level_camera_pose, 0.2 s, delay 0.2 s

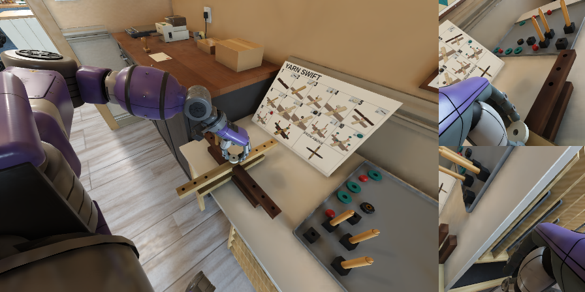R 79 489 -76, -52 15 84, 69 66 31, 5, tips 15 37 124, 21 56 125, 4 56 125, -13 57 121. L 50 405 331, 0 100 1, -100 0 0, 28, tips 15 -24 125, 24 -67 126, 7 -67 126, -10 -41 62. Base. Head 45 47. Camera 505, 0 73 68, 100 0 0
R520622231448515584569566531005t500500500i500500500m500500500r500500500 L513601333500600501400500500028t500500500i500500500m500500500r500500500 B500500500 E500500

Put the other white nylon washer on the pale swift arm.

Rm499500501 L513602333500600501400500500014t501494499i500503499m500503499
